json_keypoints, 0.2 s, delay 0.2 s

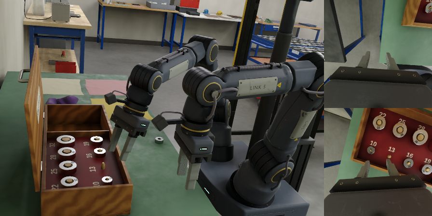R 534 140 140, 30 13 -94, 40 -92 0, 49. L 417 357 192, 1 0 -100, -1 -100 0, 46. Base. Camera 715 956 616, -32 -88 -37, -95 29 12
{"right": {"points": [497.9, 123.7, 253.5, 520.5, 171.1, 140.3, 548.2, 108.1, 140.3]}, "left": {"points": [416.7, 357.7, 312.2, 417.1, 323.9, 192.3, 417.7, 390.4, 192.0]}, "base": [0.0, 0.0, 0.000]}

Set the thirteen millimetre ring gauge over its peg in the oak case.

{"right": {"points": [460.8, 74.9, 254.8, 480.9, 123.7, 141.0, 509.7, 56.3, 140.8]}, "left": {"points": [416.6, 357.3, 312.2, 417.0, 323.8, 192.3, 417.7, 390.3, 192.2]}, "base": [0.0, 0.1, 0.000]}
